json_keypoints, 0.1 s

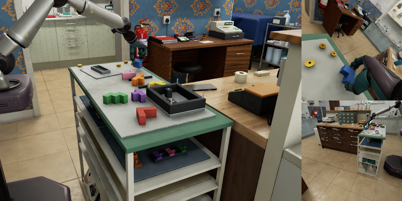R 702 220 926, 1 1 -100, 86 51 1, 42, tips 15 18 124, 23 76 125, 6 75 125, -10 41 57, -22 41 52. Base. Camera 288 -1141 1294, 32 86 -40, 94 -34 2
{"arm": {"points": [701.5, 218.9, 1046.5, 675.7, 203.7, 926.1, 729.3, 235.7, 926.8], "thumb": [15.1, 18.2, 124.4], "index": [23.5, 75.6, 125.2], "middle": [6.2, 75.5, 125.3], "ring": [-9.6, 41.2, 56.7], "little": [-21.6, 40.7, 51.6]}, "base": [0.0, 0.0, 0.000]}

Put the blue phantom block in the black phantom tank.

{"arm": {"points": [701.0, 218.6, 1093.2, 681.8, 207.5, 973.0, 721.7, 231.3, 973.4], "thumb": [17.6, 50.2, 114.9], "index": [22.0, 59.0, 121.8], "middle": [5.6, 59.4, 120.2], "ring": [-10.6, 43.0, 55.9], "little": [-21.5, 41.4, 51.2]}}
